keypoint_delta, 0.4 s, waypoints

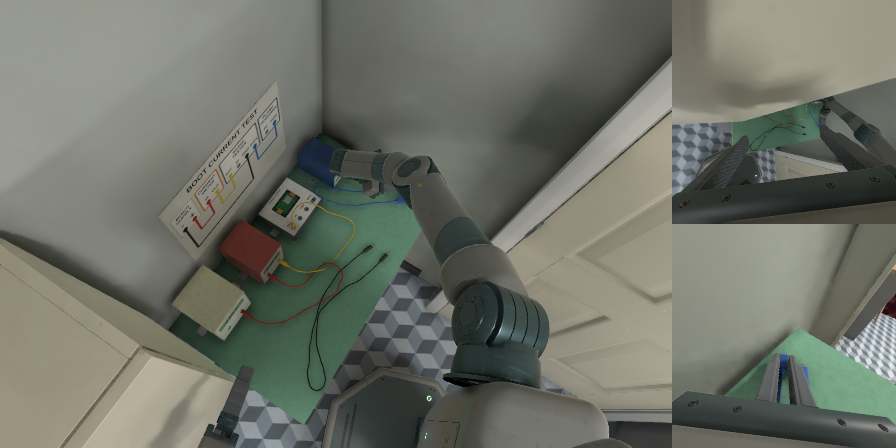R 254 1293 661, 79 61 0, 1 0 -100, 15. L -153 831 9, 8 76 64, 37 -62 69, 128. Base. Camera 1311, 2 92 38, 100 -3 0

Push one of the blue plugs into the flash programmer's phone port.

R500480495499500495501500525 L500500500 B501500500
